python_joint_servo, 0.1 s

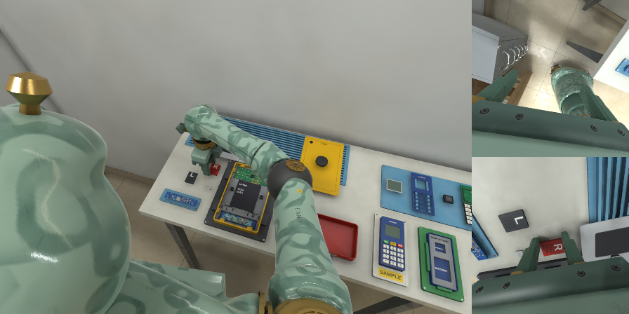R joints 77 3 -82 60 101 -103 9, 540 -3 18, -1 0 -100, 98 -18 -1, 39. L joints 98 73 -97 125 118 -102 84, 388 323 132, 0 0 -100, 0 -100 0, 110. Torso joints 314. Base. Camera 64 -167 751, 58 9 -81, 14 -99 -1
right.servo_j([1.336, 0.047, -1.432, 1.051, 1.758, -1.806, 0.165])
right.gripper.move(0.039)
left.servo_j([1.713, 1.273, -1.689, 2.181, 2.057, -1.780, 1.466])
left.gripper.move(0.110)
torso.move(0.314)
base.move(0.000, 0.000, 0.000)

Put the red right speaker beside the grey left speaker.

right.servo_j([1.329, 0.044, -1.432, 1.042, 1.748, -1.795, 0.155])
right.gripper.move(0.034)
